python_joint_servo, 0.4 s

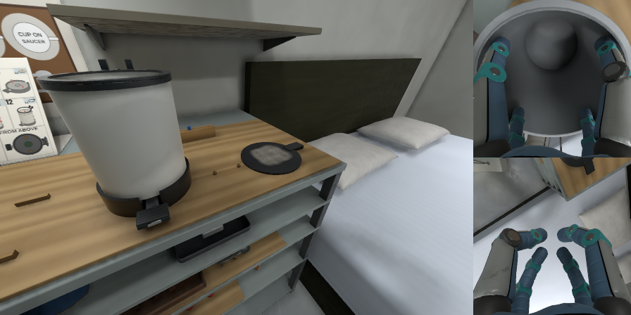R joints 95 74 -58 110 105 -101 106, 423 -268 387, 21 1 -98, 69 -71 14, 21, tips 0 -17 123, 17 0 123, 0 17 123, -17 0 123. L joints 76 124 -91 129 -80 70 46, 251 513 187, 1 1 -100, 88 47 1, 118, tips 0 66 126, 65 0 126, 0 -65 127, -65 0 126. Torso joints 517. Base. Head 0 32. Camera 165 0 274, 85 0 -52, 0 -100 0
right.servo_j([1.664, 1.284, -1.014, 1.926, 1.837, -1.764, 1.852])
right.gripper.move(0.021)
right.move_thumb(0.000, -0.017, 0.123)
right.move_index(0.017, 0.000, 0.123)
right.move_middle(0.000, 0.017, 0.123)
right.move_ring(-0.017, 0.000, 0.123)
left.servo_j([1.325, 2.166, -1.588, 2.252, -1.402, 1.215, 0.805])
left.gripper.move(0.118)
left.move_thumb(0.000, 0.066, 0.126)
left.move_index(0.065, 0.000, 0.126)
left.move_middle(0.000, -0.065, 0.127)
left.move_ring(-0.065, 0.000, 0.126)
torso.move(0.517)
base.move(0.000, 0.000, 0.000)
head.move(0.000, 0.550)

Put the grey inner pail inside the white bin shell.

right.servo_j([1.664, 1.286, -1.013, 1.927, 1.837, -1.763, 1.851])
right.move_thumb(0.000, -0.017, 0.124)
right.move_index(0.017, 0.000, 0.124)
right.move_middle(0.000, 0.018, 0.123)
left.servo_j([1.348, 2.177, -1.533, 2.250, -1.356, 1.283, 0.795])
left.gripper.move(0.126)
left.move_thumb(0.000, 0.085, 0.117)
left.move_index(0.090, 0.000, 0.113)
left.move_middle(0.000, -0.088, 0.114)
left.move_ring(-0.093, 0.000, 0.111)
